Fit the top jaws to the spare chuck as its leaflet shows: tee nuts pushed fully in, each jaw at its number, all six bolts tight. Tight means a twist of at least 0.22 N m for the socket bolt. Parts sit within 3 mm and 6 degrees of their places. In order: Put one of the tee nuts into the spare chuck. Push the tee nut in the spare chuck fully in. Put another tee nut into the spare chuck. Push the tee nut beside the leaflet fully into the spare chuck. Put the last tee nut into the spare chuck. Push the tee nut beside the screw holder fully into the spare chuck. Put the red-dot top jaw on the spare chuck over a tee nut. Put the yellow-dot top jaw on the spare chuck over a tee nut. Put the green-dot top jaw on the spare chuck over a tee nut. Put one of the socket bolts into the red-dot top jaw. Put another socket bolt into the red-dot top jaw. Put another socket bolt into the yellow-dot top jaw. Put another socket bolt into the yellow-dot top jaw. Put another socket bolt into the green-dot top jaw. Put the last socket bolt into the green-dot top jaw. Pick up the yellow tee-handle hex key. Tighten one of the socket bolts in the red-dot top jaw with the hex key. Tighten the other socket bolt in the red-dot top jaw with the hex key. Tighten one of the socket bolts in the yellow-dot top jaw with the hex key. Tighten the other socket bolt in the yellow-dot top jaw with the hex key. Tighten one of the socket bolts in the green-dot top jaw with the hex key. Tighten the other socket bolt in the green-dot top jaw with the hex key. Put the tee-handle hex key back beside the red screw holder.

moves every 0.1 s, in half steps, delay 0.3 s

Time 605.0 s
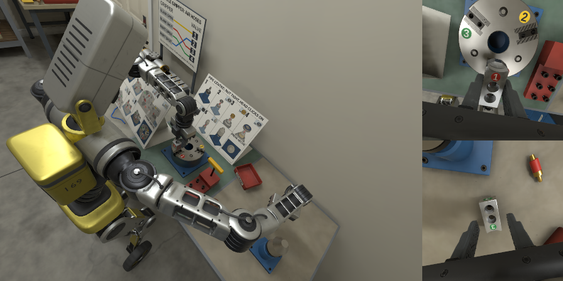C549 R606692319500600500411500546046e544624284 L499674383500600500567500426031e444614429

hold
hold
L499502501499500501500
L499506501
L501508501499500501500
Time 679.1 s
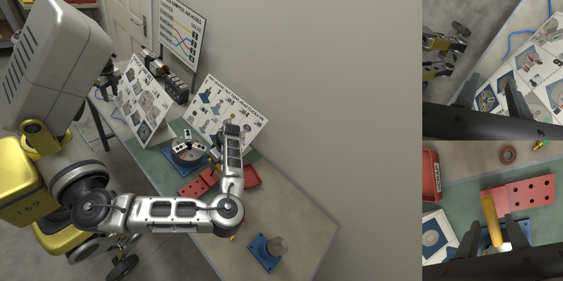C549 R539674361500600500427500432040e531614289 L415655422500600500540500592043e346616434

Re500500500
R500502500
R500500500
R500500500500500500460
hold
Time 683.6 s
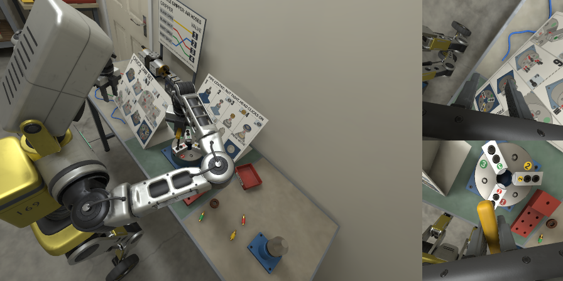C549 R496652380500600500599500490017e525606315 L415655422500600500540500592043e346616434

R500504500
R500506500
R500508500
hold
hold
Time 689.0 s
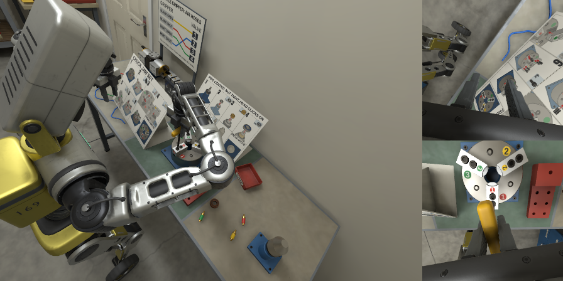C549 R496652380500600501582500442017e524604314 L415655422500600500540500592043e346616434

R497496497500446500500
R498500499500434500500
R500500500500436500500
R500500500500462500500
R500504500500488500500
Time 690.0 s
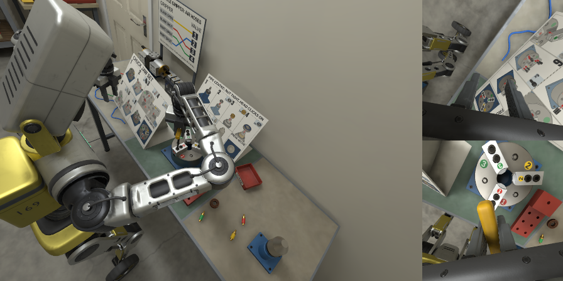C549 R496653380501600500600499491017e525607315 L415655422500600500540500592043e346616434

hold
R500500500500550500500e497488497
R500500500500598500500
R502498501500614500500
R500498500500616500500
R500500500500616500500e495480496
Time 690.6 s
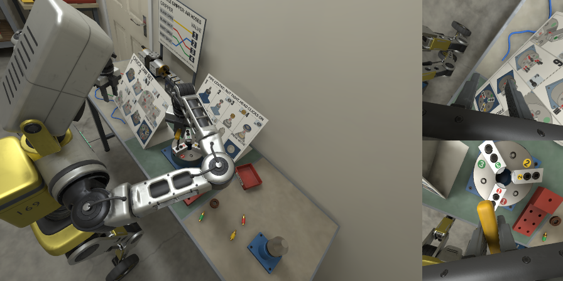C549 R496653380500600500594500465017e524605314 L415655422500600500540500592043e346616434

R500500500500614500500
R500498500500616500500
R500500500500616500500e494480495
R500500500500616500500
R500500500500616500500
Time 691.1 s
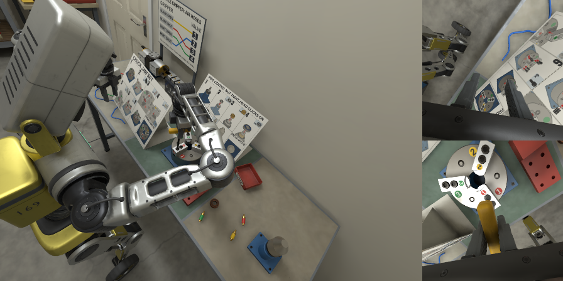C549 R496653380500600499500499400017e523601314 L415655422500600500540500592043e346616434

R500500500500616500500
R498498499500616500500e490474497
R498498499500616500500
R500500500498616499500
R500500500500616500500
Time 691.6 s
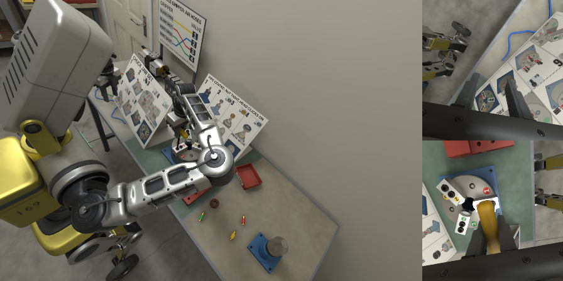C549 R496653380499600500415499447017e521595313 L415655422500600500540500592043e346616434

R500498500500616500500e485472496
R500498500500616500500
R500498500500616500500
R500500500500616500500
R500500500500616500500e479470500
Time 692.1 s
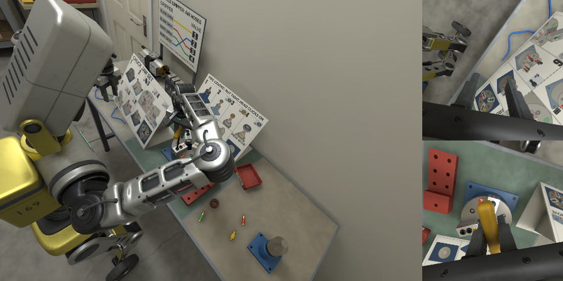C549 R496653380499600500415499552017e518588312 L415655422500600500540500592043e346616434

R500500500500616500500
R499500502501616498500
R500500500500616500500
R502498501500606500500
R502490501500554500500
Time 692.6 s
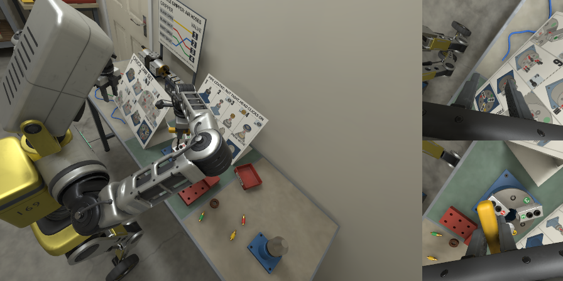C549 R496653380500600500510500600017e513581312 L415655422500600500540500592043e346616434

R500484500500492500500
R500488500500438500500
R500498500500404500500
R500500500500390500500e521524500
R500500500500388500500
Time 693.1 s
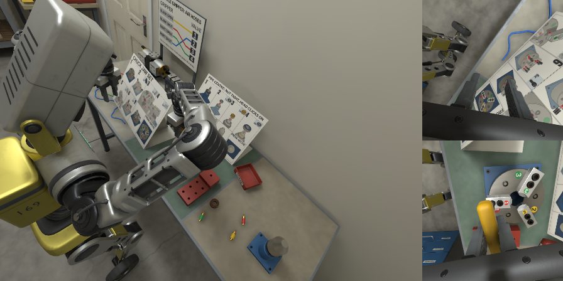C549 R496651380500600500552500585017e511579312 L415655422500600500540500592043e346616434

R500500500500388500500
R500500500500386500500
R500500500500386500500e516522500
R500500500500388500500
R500500500500388500500
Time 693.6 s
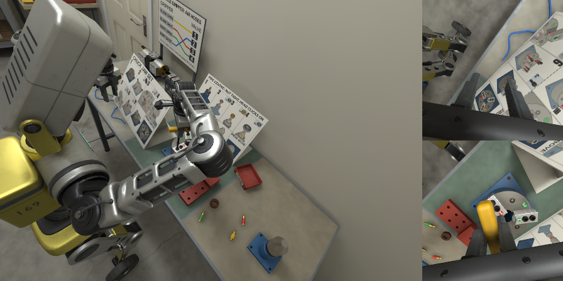C549 R496651380500600500442500581017e517586312 L415655422500600500540500592043e346616434

R500500500500386500500
R500500500500386500500e510520501
R500500500500386500500
R500500500500386500500
R500500500500388500500
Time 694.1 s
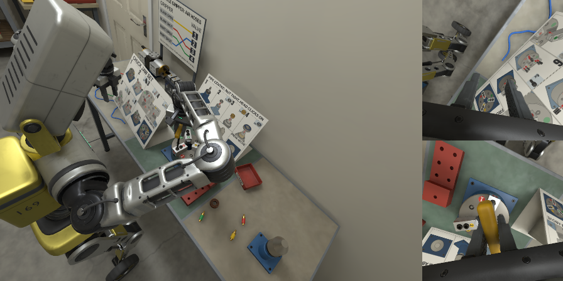C549 R496651380500600500401500486017e520593313 L415655422500600500540500592043e346616434

R498500499500388500500e506516502
R500500500500386500500
R500498500500386500500
R500500500500386500500
R500500500500386500500e505516504
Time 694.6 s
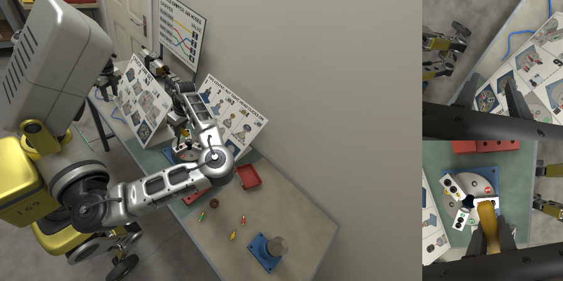C549 R496651380500600500466500406017e523599313 L415655422500600500540500592043e346616434

R500500500498386499500
R500500500498388499500
R500500500500388500500e503512503
R500500500500386500500
R500500500500394500500
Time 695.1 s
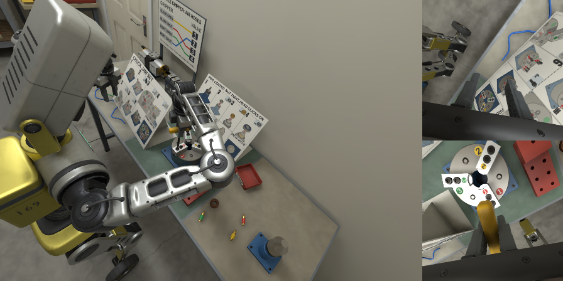C549 R496651380501600500560499420017e524604314 L415655422500600500540500592043e346616434

R500502500500434500500
R500506500
R500508500500496500500
R500508500
R500506500
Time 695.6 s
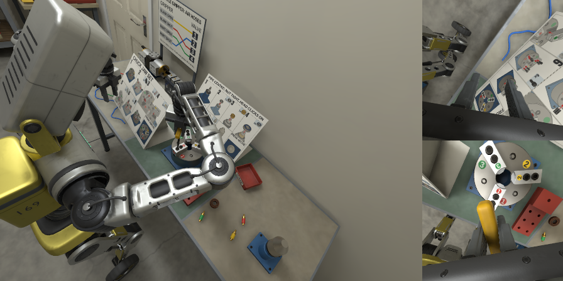C549 R496652380500600500600500490017e525607315 L415655422500600500540500592043e346616434

hold
R500500500
hold
R502500501500508500500
R502500501500550500500
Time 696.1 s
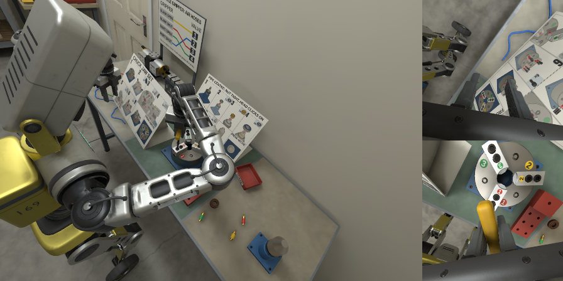C549 R496653380500600500600500491017e525608315 L415655422500600500540500592043e346616434

R500500500500594500500e497482495
R500500500501612498500
R500498500501614498500
R500498500500616500500
R500500500500616500500e494480498
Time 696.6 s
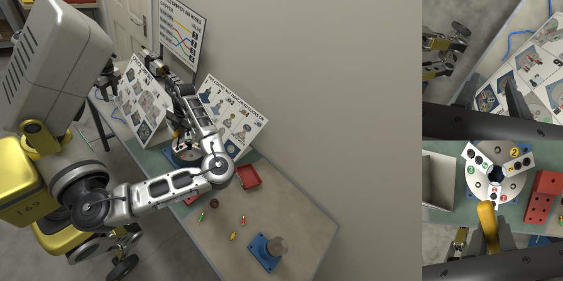C549 R496653380500600500577500437017e525605314 L415655422500600500540500592043e346616434

R500500500500616500500
R500498500500616500500
R500498500500616500500
R500498500500616500500e493478496
R500500500500616500500
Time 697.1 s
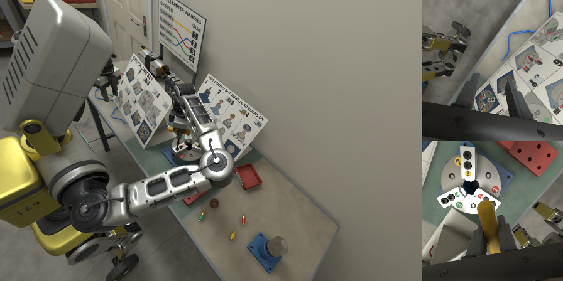C549 R496653380500600500477500403017e523601314 L415655422500600500540500592043e346616434

R500500500500616500500
R500498500500616500500e490476497
R500498500500616500500
R500498500500616500500
R500500500500616500500
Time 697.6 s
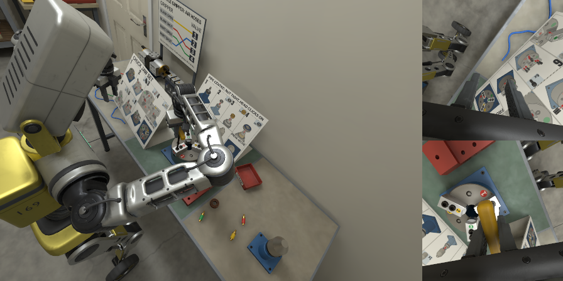C549 R496653380499600500403499477017e521595313 L415655422500600500540500592043e346616434

R500500500500616500500e486472498
R500500500500616500500
R500498500500616500500
R500500500500616500500
R499500502500616500500e479468500
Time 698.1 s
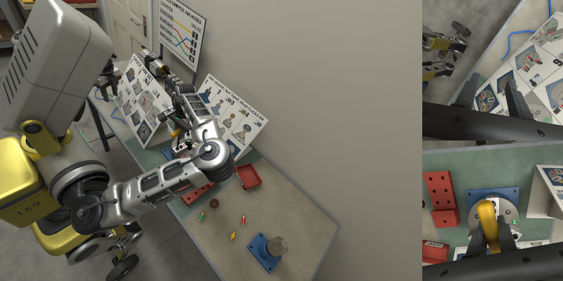C549 R496653380499600500437499577017e518589312 L415655422500600500540500592043e346616434

R499498502500616500500
R500498500500616500500
R500498500500604500500
R500490500
R500484500500494500500
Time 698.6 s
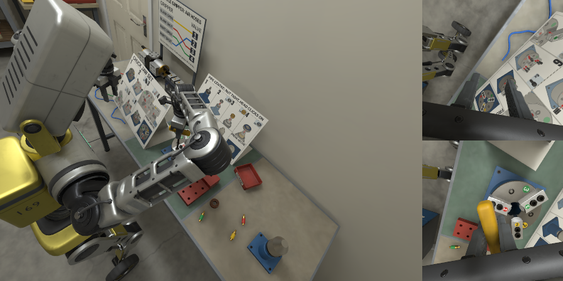C549 R496654380500600500551500586017e513581312 L415655422500600500540500592043e346616434

R500488500500440500500
R500498500500404500500
R500500500500390500500
R500500500500386500500e518524500
R500500500500386500500
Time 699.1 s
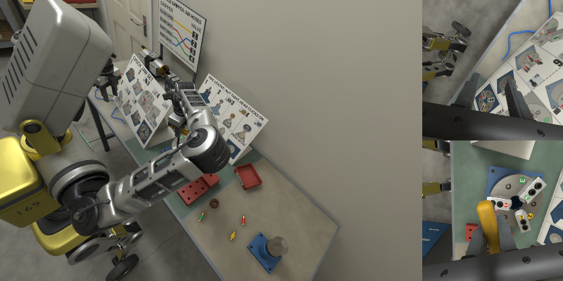C549 R496651380500600500514500599017e514582312 L415655422500600500540500592043e346616434

R500500500500388500500
R501500498500388500500
R500500500500386500500
R500500500500386500500e509520502
R500500500500388500500
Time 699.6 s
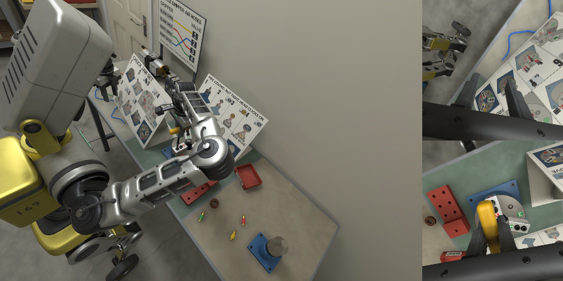C549 R496651380500600500419500559017e519589312 L415655422500600500540500592043e346616434

R500500500500388500500
R500500500500386500500
R500500500500386500500e507518504
R500500500500386500500
R500500500500386500500
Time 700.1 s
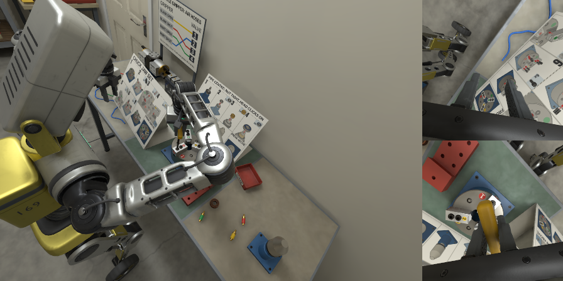C549 R496652380500600500406500465017e522596313 L415655422500600500540500592043e346616434

R500500500500386500500e505516504
R500500500500386500500
R500498500500388500500
R500500500500388500500
R500500500498386499500e503512505
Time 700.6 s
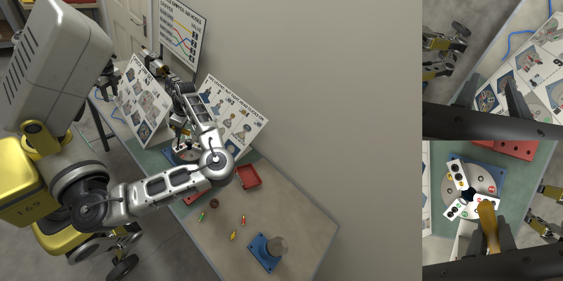C549 R496652380500600500488500401017e523601314 L415655422500600500540500592043e346616434

R500500500498386499500
R500500500500386500500
R500500500500386500500
R500500500500394500500e502510501
R498504499498436499500
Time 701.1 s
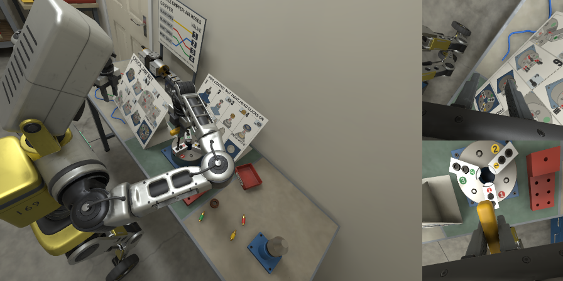C549 R496652380500600500582500443017e525606315 L415655422500600500540500592043e346616434

R500506500500478500500
R500508500
R500508500
hold
hold
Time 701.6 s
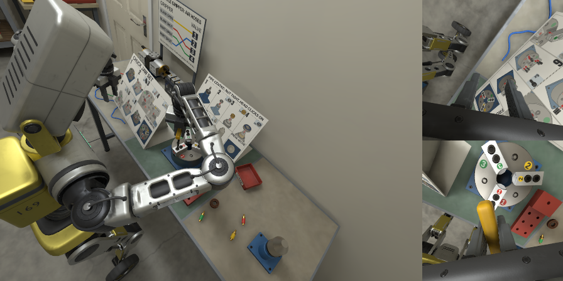C549 R496653380500600500600500491017e525608315 L415655422500600500540500592043e346616434

hold
R500500500500550500500
R500500500500598500500
R500500500501614498500e496482499
R500500500501616498500
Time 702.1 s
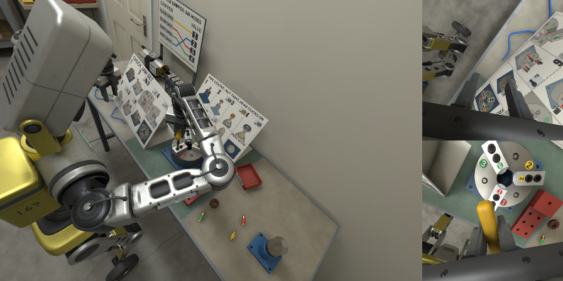C549 R496654380500600500594500465017e525608315 L415655422500600500540500592043e346616434

R502500501500616500500
R502500501500616500500e494480498
R500500500500616500500
R501500498501616498500
R501500498500616500500
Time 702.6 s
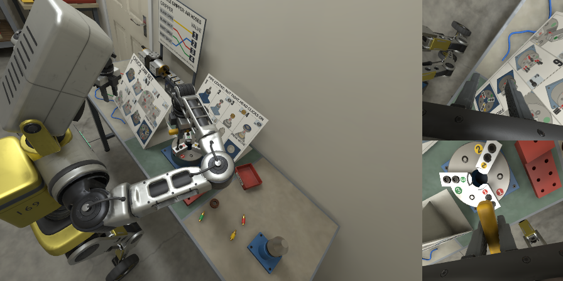C549 R496654380500600500511500401017e524603314 L415655422500600500540500592043e346616434

R500500500500616500500e494480498
R500500500500616500500
R500500500500616500500
R500498500500616500500e491478498
R500498500500616500500
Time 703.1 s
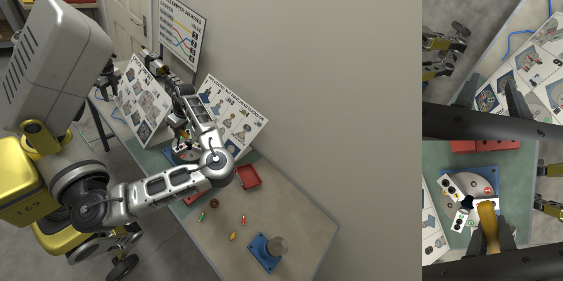C549 R496654380500600500422500438017e523599313 L415655422500600500540500592043e346616434

R500500500500616500500
R500500500500616500500e488476498
R500500500500614500500
R500498500500614500500
R500498500500616500500e484472500
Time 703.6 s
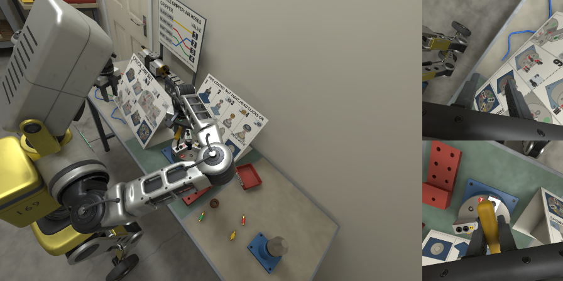C549 R496654380500600500415499552017e521593312 L415655422500600500540500592043e346616434

R500498500500616500500
R499500502500616500500
R500500500500616500500
R500498500500616500500e477468499
R500498500500606500500
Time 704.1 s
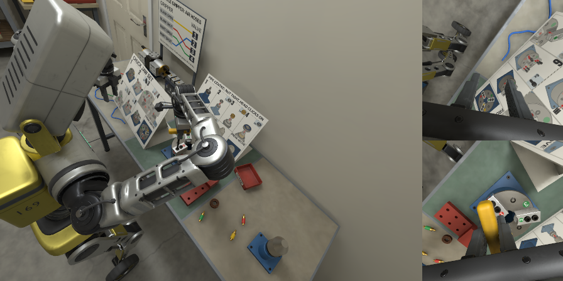C549 R496654380500600500509500600017e517586312 L415655422500600500540500592043e346616434

R500490500
R500484500500494500500
R500488500500438500500
R500498500500402500500
R500500500500390500500
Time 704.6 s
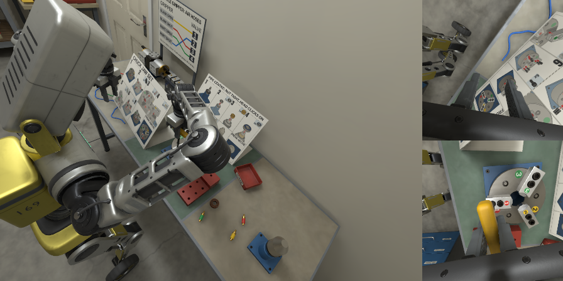C549 R496652380500600500558500582017e513581312 L415655422500600500540500592043e346616434

R500500500500388500500
R500500500500388500500e514522502
R500500500500388500500
R500500500500386500500
R500500500500386500500
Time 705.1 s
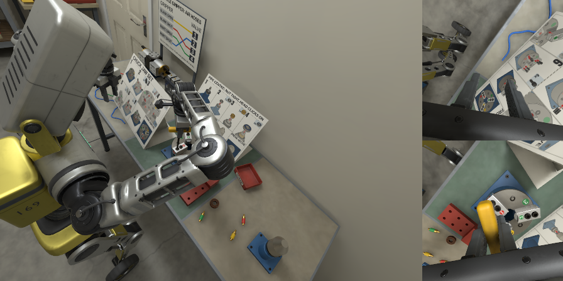C549 R496652380500600500461500592017e518588312 L415655422500600500540500592043e346616434

R500500500500388500500
R500500500500388500500e507518501
R500500500500386500500
R500500500500386500500
R500500500500386500500
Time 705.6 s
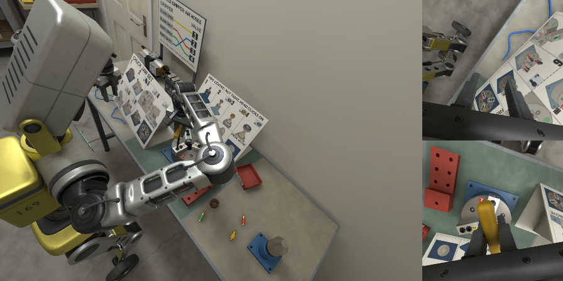C549 R496652380500600500400500497017e521594313 L415655422500600500540500592043e346616434

R500500500500386500500e506516502
R498500499500386500500
R500500500500388500500
R500500500500388500500
R500500500500386500500e503510503
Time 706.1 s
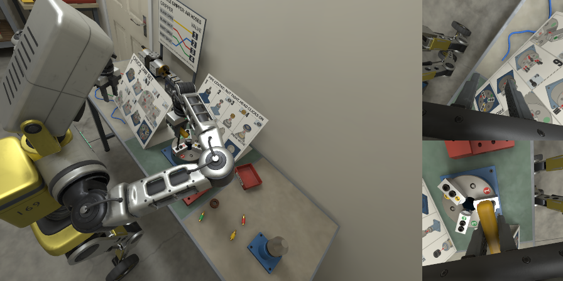C549 R496652380500600500447500415017e523600313 L415655422500600500540500592043e346616434

R500500500498386499500
R500498500498386499500
R500500500500386500500
R500500500499386502500
R500500500500386500500
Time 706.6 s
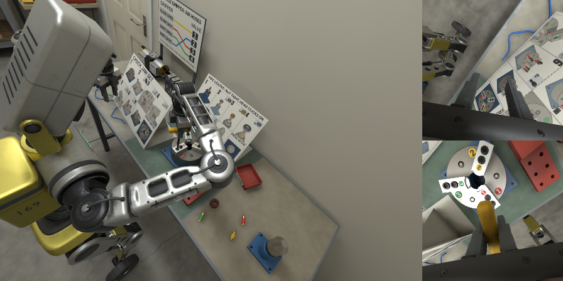C549 R496652380501600500560500420017e524604315 L415655422500600500540500592043e346616434

R500500500500396500500e502508501
R500504500500436500500
R500506500500478500500
R500508500500496500500
R500508500
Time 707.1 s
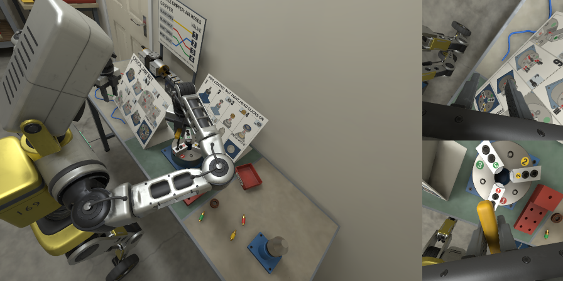C549 R496653380500600500600500490017e525608315 L415655422500600500540500592043e346616434

hold
hold
hold
R500500500501550498500
R500500500500598500500
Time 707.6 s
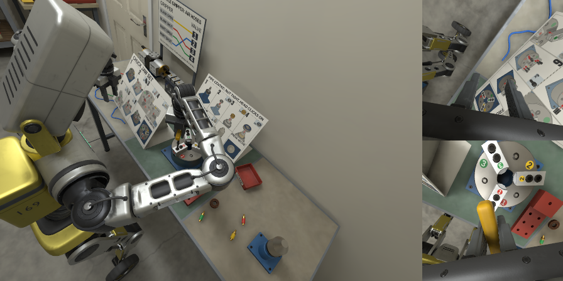C549 R496654380500600500600500491017e525609315 L415655422500600500540500592043e346616434

R502500501500614500500
R502500501500616500500e497480495
R500500500500616500500
R500500500501616498500
R500500500500616500500
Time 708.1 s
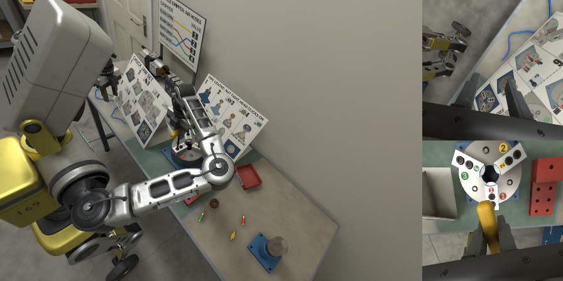C549 R496654380500600500562500421017e525606315 L415655422500600500540500592043e346616434

R500500500500616500500e495480496
R500500500500616500500
R500498500498616499500
R500498500498616499500
R500500500500616500500e494480495
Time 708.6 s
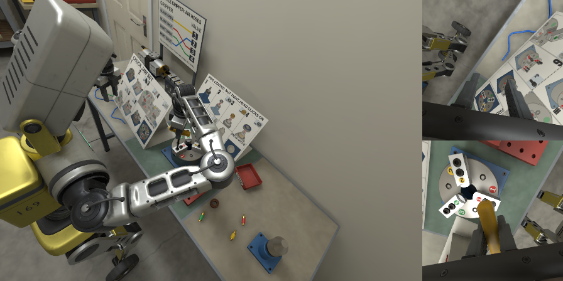C549 R496654380500600500456500410017e524602314 L415655422500600500540500592043e346616434

R498500499500616500500
R500498500501616498500
R500498500500614500500
R500500500500614500500e490474497
R500500500500616500500
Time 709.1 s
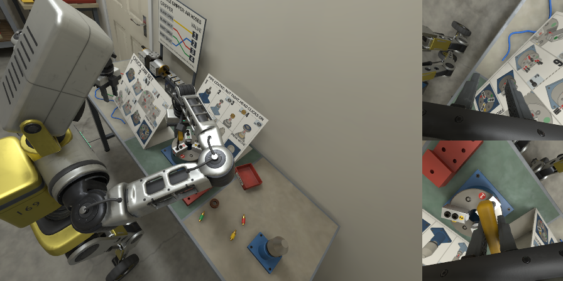C549 R496654380500600500400500499017e522597313 L415655422500600500540500592043e346616434

R500500500500616500500
R500498500500616500500
R500498500500616500500e484472497
R500500500500616500500
R500500500500616500500
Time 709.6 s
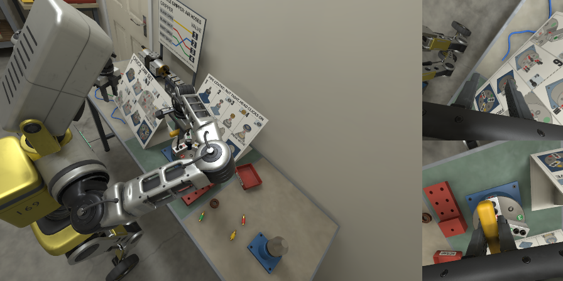C549 R496654380500600500455500589017e519591312 L415655422500600500540500592043e346616434

R500498500500616500500
R500498500500606500500
R500490500
R500484500500494500500
R500488500500440500500
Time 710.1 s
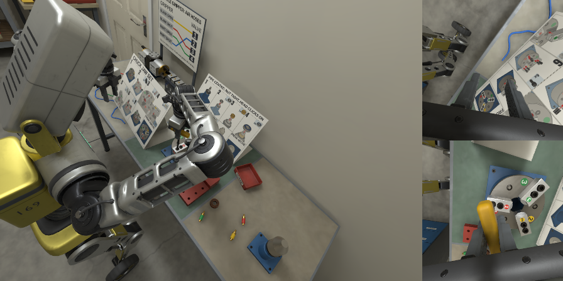C549 R496654380500600500561500579017e515584312 L415655422500600500540500592043e346616434

R500498500500402500500e513518500
R500500500500388500500
R500500500500388500500
R500500500500388500500
R500500500500388500500
